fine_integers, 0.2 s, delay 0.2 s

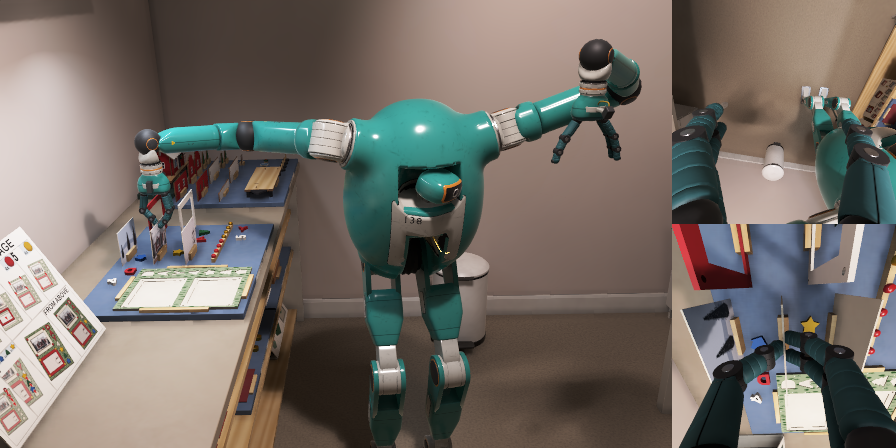R -106 -731 117, 0 -1 -100, 16 99 -1, 0, tips 0 -7 145, 12 7 146, -12 7 146. L 268 348 335, 0 0 -100, 0 -100 0, 126, tips 0 75 145, 12 -74 147, -12 -74 147. Base. Camera 1666 -434 745, -93 11 -35, 13 99 -3
-10554,-73083,11725,2502,31274,-85,0,0,-691,14480,1151,697,14612,-1152,693,14614,26835,34784,33503,-31413,2,-1,12610,0,7512,14545,1151,-7405,14655,-1151,-7406,14655,0,0,0

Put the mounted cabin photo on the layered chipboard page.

-5833,-73815,14993,2502,31237,-74,0,0,470,13896,1151,-217,14184,-1152,-224,14182,26830,34791,33503,-31413,2,4,12610,0,7512,14545,1151,-7405,14655,-1152,-7405,14655,-1,-7,-2
